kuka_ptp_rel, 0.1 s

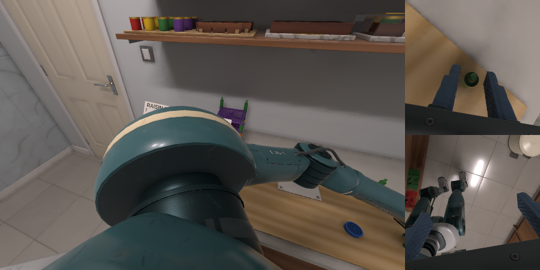R joints 10 131 22 115 -38 97 -146, 284 -304 478, 0 0 -100, 0 -100 0, 110. L joints 69 10 -88 45 -134 44 51, 714 102 66, 64 -3 -77, -4 -100 1, 32. Torso joints 488. Base. Head 77 38. Camera 49 84 588, 18 77 -62, 97 -22 0

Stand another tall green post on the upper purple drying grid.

L: PTP_REL {A1 -0.57, A2 -0.89, A3 -0.03, A4 -1.88, A5 0.12, A6 -1.06, A7 -0.56}
